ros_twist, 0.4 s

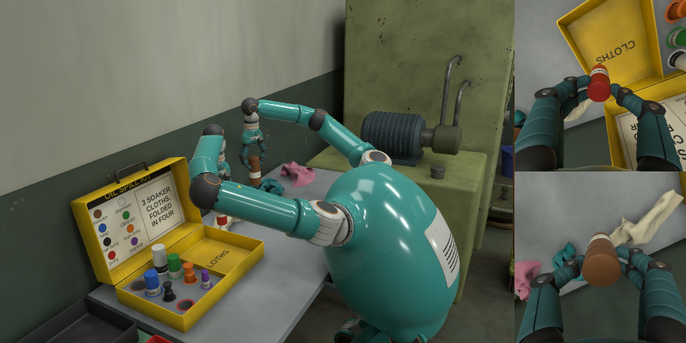R 546 -132 1071, -1 0 -100, 45 89 0, 38, tips 0 -27 145, 12 29 147, -12 26 146. L 475 188 1055, 0 0 -100, 47 89 0, 25, tips 0 21 145, 12 -21 146, -12 -21 147. Base. Camera -333 1132 1643, 53 -77 -37, -84 -55 -6

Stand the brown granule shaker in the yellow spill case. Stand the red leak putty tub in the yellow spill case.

right_twist: {linear: {x: 0.000, y: 0.000, z: 0.000}, angular: {x: 0.00, y: 0.00, z: 0.00}}
right_gripper: {position: 0.023}
right_thumb: {thumb_x: 0.000, thumb_y: 0.000, thumb_z: 0.000}
right_index: {index_x: 0.000, index_y: 0.000, index_z: 0.000}
right_middle: {middle_x: 0.000, middle_y: 0.000, middle_z: 0.000}
left_twist: {linear: {x: 0.000, y: 0.000, z: 0.000}, angular: {x: 0.00, y: 0.00, z: 0.00}}
left_gripper: {position: 0.010}
left_thumb: {thumb_x: 0.000, thumb_y: 0.000, thumb_z: 0.000}
left_index: {index_x: 0.000, index_y: 0.000, index_z: 0.000}
left_middle: {middle_x: 0.000, middle_y: 0.000, middle_z: 0.000}
cmd_vel: {linear: {x: 0.008, y: 0.169}, angular: {z: 0.251}}
